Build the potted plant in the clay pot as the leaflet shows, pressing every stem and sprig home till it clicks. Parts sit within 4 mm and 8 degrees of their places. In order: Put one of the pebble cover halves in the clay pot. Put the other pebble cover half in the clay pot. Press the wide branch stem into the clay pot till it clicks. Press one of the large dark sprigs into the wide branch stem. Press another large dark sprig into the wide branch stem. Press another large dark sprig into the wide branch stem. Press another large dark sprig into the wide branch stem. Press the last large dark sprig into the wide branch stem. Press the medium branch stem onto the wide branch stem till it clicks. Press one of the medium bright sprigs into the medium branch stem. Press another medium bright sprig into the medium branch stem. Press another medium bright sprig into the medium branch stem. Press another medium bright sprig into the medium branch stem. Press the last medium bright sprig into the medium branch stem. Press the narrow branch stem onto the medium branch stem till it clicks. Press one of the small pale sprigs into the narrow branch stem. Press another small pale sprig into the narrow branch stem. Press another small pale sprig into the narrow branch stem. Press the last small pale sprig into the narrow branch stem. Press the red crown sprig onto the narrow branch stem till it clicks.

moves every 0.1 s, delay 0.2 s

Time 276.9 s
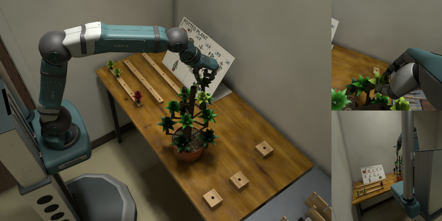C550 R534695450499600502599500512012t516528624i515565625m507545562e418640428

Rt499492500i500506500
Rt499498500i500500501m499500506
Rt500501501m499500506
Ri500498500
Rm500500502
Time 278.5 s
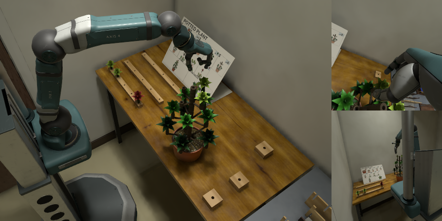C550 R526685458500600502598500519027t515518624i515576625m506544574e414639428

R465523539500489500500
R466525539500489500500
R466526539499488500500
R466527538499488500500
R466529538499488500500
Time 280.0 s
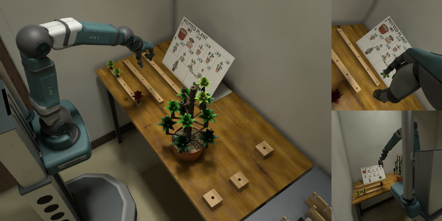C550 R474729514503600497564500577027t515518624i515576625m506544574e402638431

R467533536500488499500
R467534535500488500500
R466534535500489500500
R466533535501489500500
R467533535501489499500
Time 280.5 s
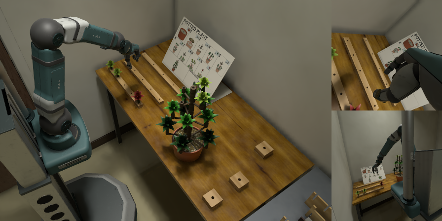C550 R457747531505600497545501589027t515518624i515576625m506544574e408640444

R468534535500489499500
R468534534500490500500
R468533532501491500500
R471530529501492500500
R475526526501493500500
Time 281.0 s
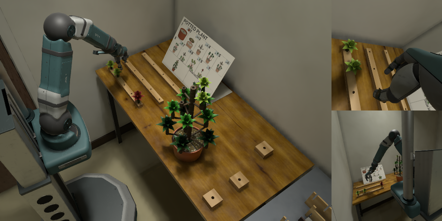C550 R440765549507600497527501596027t515518624i515576625m506544574e411648462

R480522521501495500500
R484517517501496500500
R488511511500497500500
R494505505
hold
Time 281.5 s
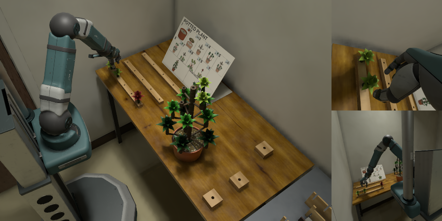C550 R430777560508600498516500599027t515518624i515576625m506544574e410656476

hold
R500506501
R500512501
R500515501
R499515500
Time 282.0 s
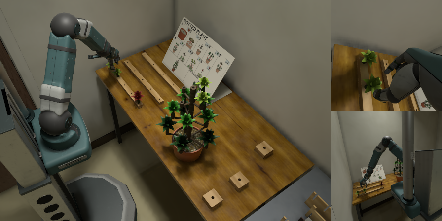C550 R429779561507600498516501599027t515518624i515576625m506544574e410658478

R500512500
R500510499
hold
R500502500
hold
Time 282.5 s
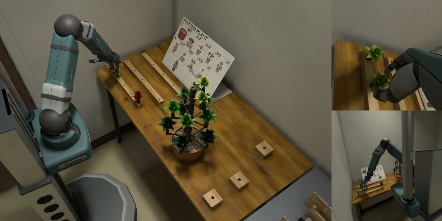C550 R429786561507600498516501599027t515518624i515576625m506544574e411662482

Rt500506500i500495500
hold
Rt500506500
Rt500505500i500495500
Rt500504500
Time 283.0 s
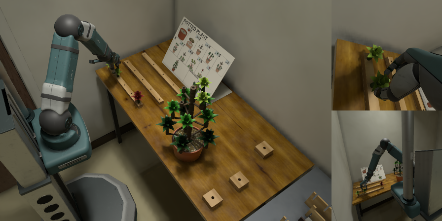C550 R429786561507600498516501599021t515522624i516572625m506544574e411662483

Rt500504500i500495500
Rt500504500i500495500
Rt500505500i500495500
Rt499502500i499497500
Rt500512496i501488496m500500498
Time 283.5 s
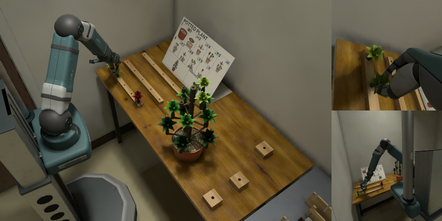C550 R429786561507600498516501599012t516528625i516567626m506544574e411662483

Rt502523491i503477491m500500497
Rt504531486i506470486m500500497
Rt504531487i506471487m500500497
Ri506470486m500500497
Rt503524491i505476490m500500497
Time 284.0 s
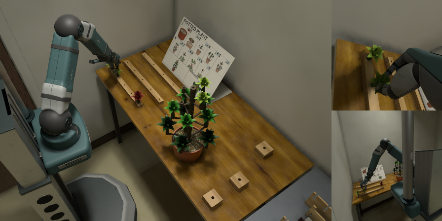C550 R429786561507600498516501599007t515532623i515563625m506544571e411662483

Rt502518494i503482494m500500497
Rm500500497
R500494500t505517494m500500497
R500483500
R503473495500501500500m500500497
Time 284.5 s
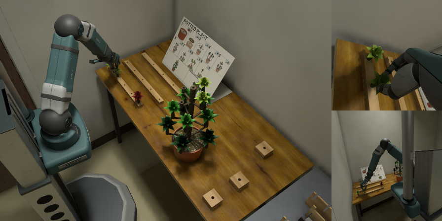C550 R429786561507600498516501599008t514531624i516564625m506544567e411662483

R508466488500502500500
R513462480500504500500
R518461473500505500500t501520493i503480492m500501499
R521462469500506500500t502524491i505475490
R523463467499507500500t502528489i505472488
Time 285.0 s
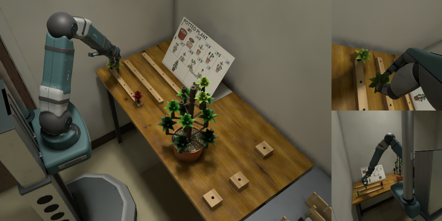C550 R433769555507600499520500598008t517531624i515564625m506544563e409653472

R523464466499508500500t503532486i503468485
R524465465500508500500t507535483i498466481
R525465464500509500500t511539480i504462478
R526466464499509500500
R527467463499510500500i507463479
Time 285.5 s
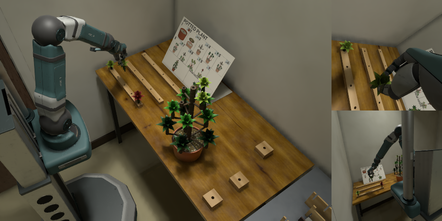C550 R444750537507600498533499594007t512532623i517563625m506545563e407642450

R527467463499510500500
R527468462499510500500
R527468462499511500500
R528468461499512501500
R528469460499512500500
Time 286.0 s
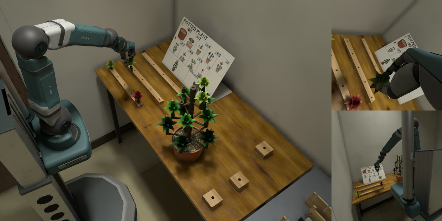C550 R457732518506600497550500587007t517532624i516563625m506545563e399637431

R528469460500512500500
R529470460500513500500
R529470459499513500500
R529471459499513500500t504539479
R529472458499513500500
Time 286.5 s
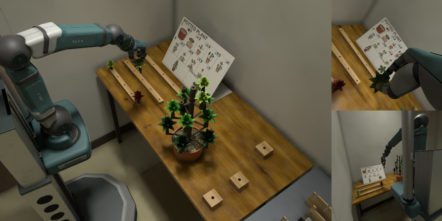C550 R470715498504600496568500573007t518532624i515563625m506545563e390637419

R530472457499513500500
R530473457500514500500
R530474456500514500500
R530475455499514500500
R530477455499514500500
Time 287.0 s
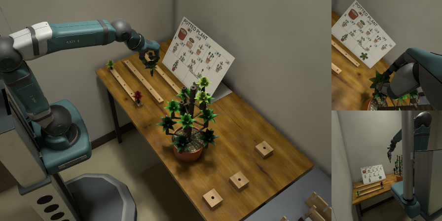C550 R485700477502600496584500554007t517532623i515563625m506545563e384638418

R530478454500514500500
R531480453500514499500t503538480
R531484453499513499500
R529488455499512500500
R526493459499511500500
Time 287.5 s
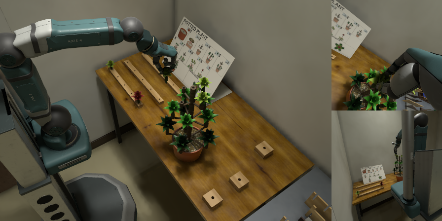C550 R500689455501600496595500531007t517532623i515563625m506545563e386638422

R522498464499509499500
R518502470499507499500
R514506477500505500500
R509506484500504500500
R504504492t503533485i506467484m500500499
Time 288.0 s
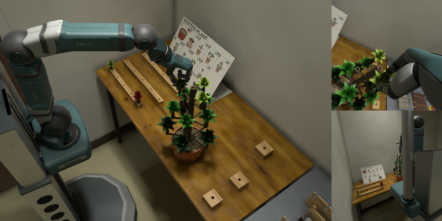C550 R511687438500600495599500515007t516532623i515563625m506545563e394637424

Rt502526489i505473488m500501498
Rt501519494i503480493
Rt501517495i503482494
Rm500499501
hold
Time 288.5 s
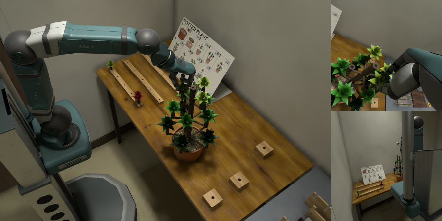C550 R513688435500600495599500512008t515531624i515563625m506546561e396637424

R500502500501502500500
R501505500503504500500
R501506500503505500500
R501506500503505500500
R500505500t503519493m500500501
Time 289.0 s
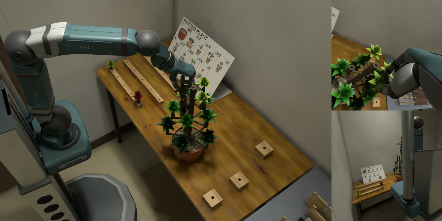C550 R513690435500600498600500508008t515531624i517563625m506545562e396637424

R500506500
R500506500500500500500
R500506500
R500504500
Rt503521493i501480493
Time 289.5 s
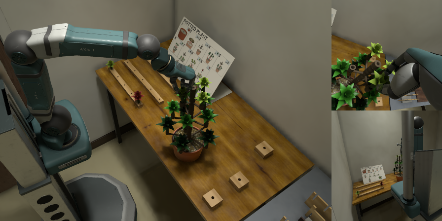C550 R513693435500600500600500505008t515531624i517563625m506545563e396637424

Rt504519494i501482494
hold
R500500500499499500500
R500503500496495500500t502518494
R500506499494491499500
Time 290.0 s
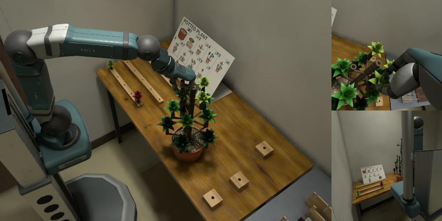C550 R513694435500600500600500505008t517531624i516563625m506545563e396637424

R500507499495494499500
R500507499498498500500
R500508499t501521493i503480492
R501510500t502525491i504476490
R501513500t502529488i504472487
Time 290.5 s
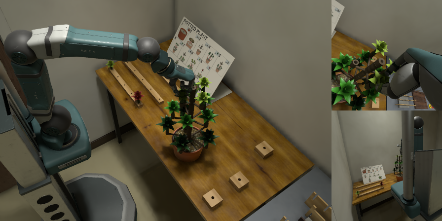C550 R513696435501600494599500514008t517531624i516563625m506545563e396637424

R501514500t502533485i504469484
R501515501t501537482i502465481
Rt503540479i505462478
Ri507463479
hold
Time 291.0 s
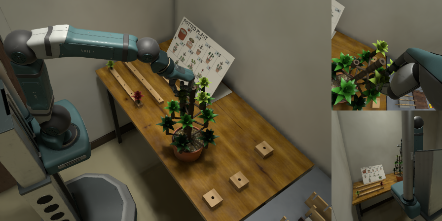C550 R513696435501600494599500514007t517531624i516562625m506545563e397637424

R502513499
R502508498
R502502498
R501499498
R501496498
hold
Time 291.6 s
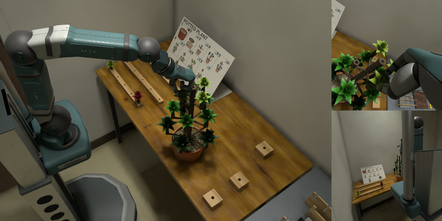C550 R513696435500600494599500514007t516532624i516562625m506545563e397637424

hold
hold
Rt501522492i503479492
Rt499500500i500499500
R499496499500500500500t500498500i500502500
Rt501497500i501504500
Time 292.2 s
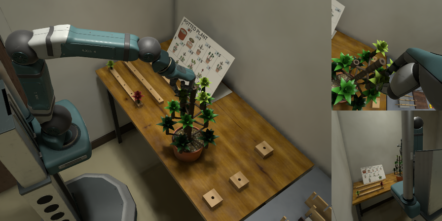C550 R513696435500600494599500514008t516531624i515563625m506545563e397637424

Rt500491500i500509500m500500502
Rt499491500i500511500m500499506
Ri500507500
Rt499498500i500501500m500500506
R500501500m500500506
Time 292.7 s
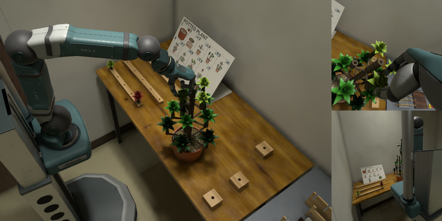C550 R513694435501600494599500514024t516520624i515574625m506544567e396637424

Rt500501500
Rt500501500
hold
Rm500500501
R500493500t500497500i500503500
R500480500
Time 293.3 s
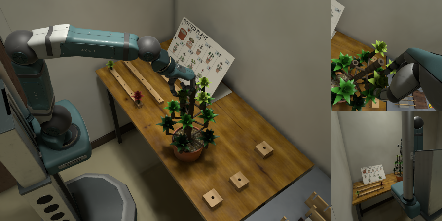C550 R513695435500600494599500514024t515520624i516573625m506544574e396637424

R497474504500499500500
R493476511500497500500
R487485520500495500500
R481495530500493500500
R475504538501491500500
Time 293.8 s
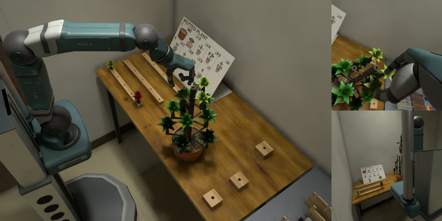C550 R511685438501600494599500517028t515517624i516576625m506544574e395637424

R471512544501489500500
R471517546501488501500
R471519547501487501500
R471521547501487501500
R470523547501487501500
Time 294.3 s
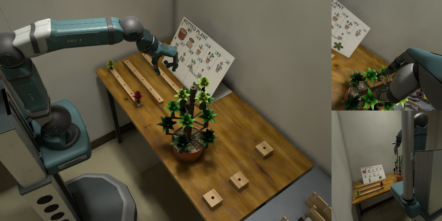C550 R497689458502600495593500536028t515517624i516576625m506544574e386638422

R470525547502487501500
R470526547502487501500
R470526546502487501500
R470527546502488501500
R470528546502488501500
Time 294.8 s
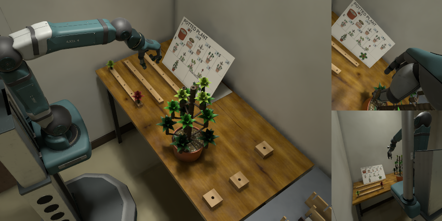C550 R482702481502600496582501557028t515517624i516576625m506544574e384638418

R471528545501488501500
R471529544501488501500
R470530545502488501500
R470529544502489501500
R470530543501489501500
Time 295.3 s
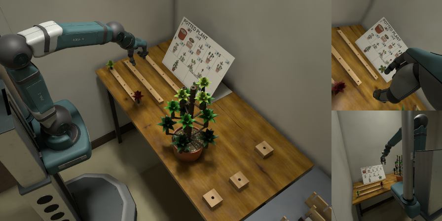C550 R468717504501600498567501574028t515517624i516576625m506544574e391637420

R470531543501489501500
R470531543502490501500
R470531542502491501500
R471531541501491501500
R471532542501491501500
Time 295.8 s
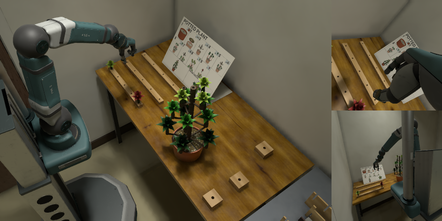C550 R453733525500600499552500585028t515517624i516576625m506544574e400638432

R471533542501492501500
R471533541501492501500
R472533540501493501500
R472533539501493501500
R472534539501493500500
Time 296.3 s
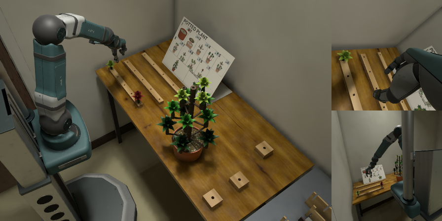C550 R439750547499600500538501593028t515517624i516576625m506544574e406642452

R473534539502494500500
R474533537501494501500
R476530533501495501500
R480527529501496500500
R483523524501496500500
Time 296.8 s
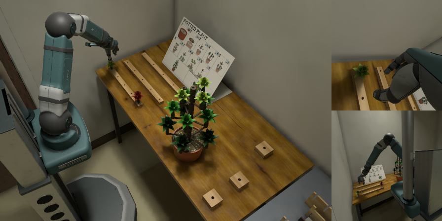C550 R425768567497600500527501596028t515517624i516576625m506544574e408654473

R486518519501497500500
R490512512
R496506505
R499501502
hold
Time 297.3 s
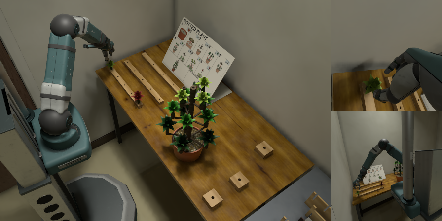C550 R418777577497600500521500598028t515517624i516576625m506544574e406663485

hold
R499506499500500500500
R499513499
R500516500
R500515501
R500513500
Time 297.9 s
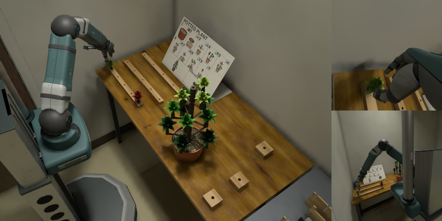C550 R418780577497600500521500598028t515517624i516576625m506544574e406665487

R500509500
R500505499
R500502499
hold
Rt500506500i500496500
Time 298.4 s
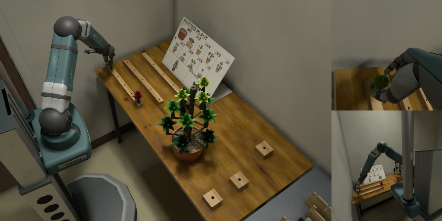C550 R418786577497600501521500598028t515517624i516576625m506544574e407668489

hold
Ri500496500
Rt500504500i500496500
Rt500504500i500496500
Ri500496500
Rt500504500i500496500
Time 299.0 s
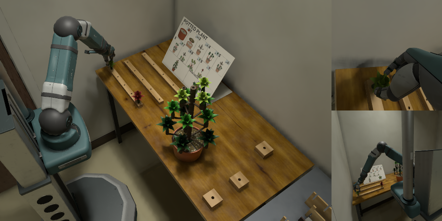C550 R418786577497600501521500598020t515523624i516572625m506544574e407668489

Rt499504500i499496500
Rt499504500i499496500
Rt500499500i499500500
Rt502512497i502488497m500500498
Rt502521493i503480493m500500497
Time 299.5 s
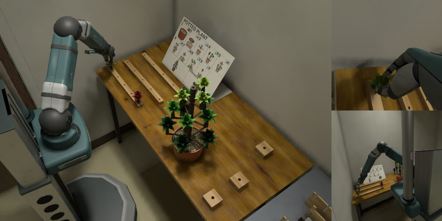C550 R418786577497600501521500598012t515528625i515567626m506544574e407668489

Rm500500497
Rt502519494i503481494m500500497
Rm500500497
Rm500500497
Rm500500497
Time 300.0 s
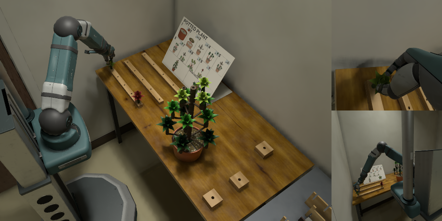C550 R418786577497600501521500598008t515531624i515564625m506544571e407668489

R500498500
R500489500m500500497
R501477499
R505468493500501500500m500500497
R511463486500502500500
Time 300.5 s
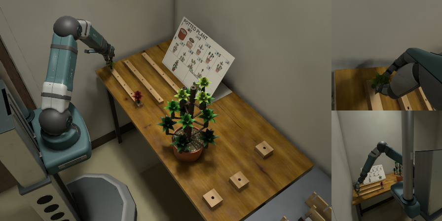C550 R418784577497600501521500598008t515531624i515564625m507544567e407667489

R517461478500504500500t502521493i503479493m500501498
R522461471500506500500
R525462468499506500500t503525490i505475490
R527465466499507500500t503529488i505472487
R528467465499508500500t504533485i504468484
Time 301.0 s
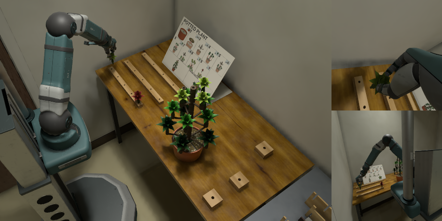C550 R425765568497600502527499596008t515531624i515564625m507545563e407654474

R529467464499508500500t507535483i500465481
R530468464499508500500t510539480i504462478
R530469463499509500500
R531470462499509500500
R531471462499509500500t508539479
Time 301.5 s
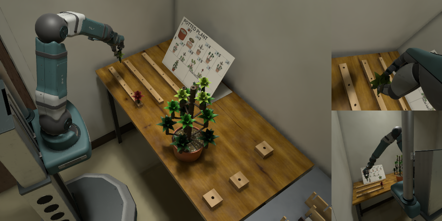C550 R439746550497600502540500592007t513532624i516563625m507545563e407643454

R531471462499510500500
R532471462499510500500
R533471461499511500500
R532473461499511500500
R533473460499511500500
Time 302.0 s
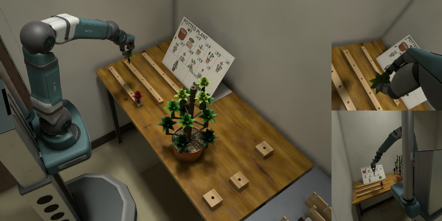C550 R454730530497600502556500583007t515532623i516563625m507545563e402638436

R533473460499512500500
R533473459500512500500
R533474459500512499500
R534474458499512500500
R534475458499513500500
